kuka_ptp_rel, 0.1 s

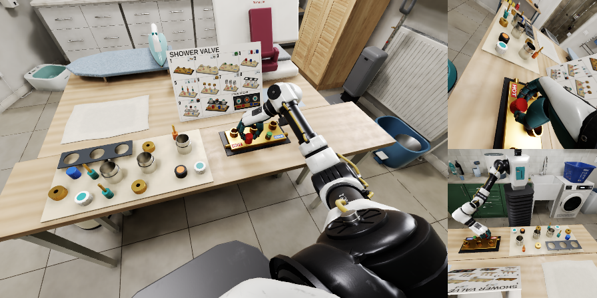R joints 24 42 87 72 -88 -53, 488 -396 61, -1 0 -100, 56 83 0, 24, tips 15 27 124, 24 66 125, 5 66 124, -10 40 63, -21 39 57. Torso joints 335. Base. Camera 82 -43 630, 54 -32 -78, -48 -88 2

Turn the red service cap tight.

PTP_REL {A1 -3.41, A2 0.16, A3 4.05, A4 -5.94, A5 4.32, A6 11.48}
GRIP(8.9)
SET_index({index_x -0.9, index_y -1.6, index_z -0.1})
SET_middle({middle_x -0.1, middle_y -1.1, middle_z 0.2})
SET_little({little_x 0.3, little_y 0.0, little_z -0.9})
